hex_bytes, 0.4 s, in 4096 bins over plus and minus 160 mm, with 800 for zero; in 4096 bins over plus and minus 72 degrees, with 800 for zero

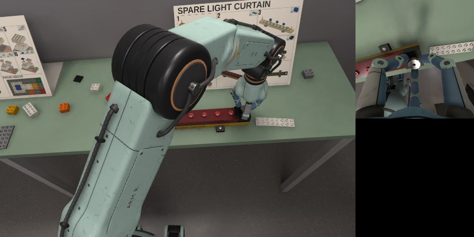R 176 650 433, 0 100 0, 72 0 -69, 32, tips 0 -24 146, 21 12 146, -21 12 147. Base. Camera 722, -6 85 53, 100 7 0

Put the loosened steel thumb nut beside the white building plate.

8008008008008007DCDA48008488007C37E48028277E87FE800800800
